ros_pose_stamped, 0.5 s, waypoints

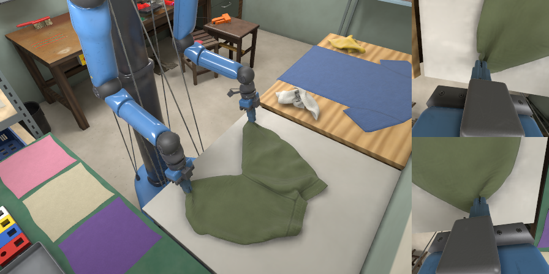R 358 -235 196, 25 0 -97, -1 -100 0, 3. L 360 236 196, 25 0 -97, -1 -100 0, 2. Base. Camera 769 -619 1047, -44 54 -72, 80 60 -3
right_pose: {position: {x: 0.3577, y: -0.2350, z: 0.1958}, orientation: {x: -0.992, y: 0.004, z: -0.126, w: 0.001}}
right_gripper: {position: 0.0031}
left_pose: {position: {x: 0.3602, y: 0.2363, z: 0.1964}, orientation: {x: 0.992, y: -0.005, z: 0.123, w: 0.001}}
left_gripper: {position: 0.0022}
base: {forward: 0.0000, left: 0.0000, turn_left: 0.000}

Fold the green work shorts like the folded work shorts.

right_pose: {position: {x: 0.3531, y: -0.2357, z: 0.1867}, orientation: {x: -0.992, y: 0.006, z: -0.122, w: -0.003}}
right_gripper: {position: 0.0405}
left_pose: {position: {x: 0.3579, y: 0.2395, z: 0.1859}, orientation: {x: 0.992, y: -0.007, z: 0.123, w: 0.001}}
left_gripper: {position: 0.0456}
base: {forward: 0.0001, left: -0.0001, turn_left: 0.000}
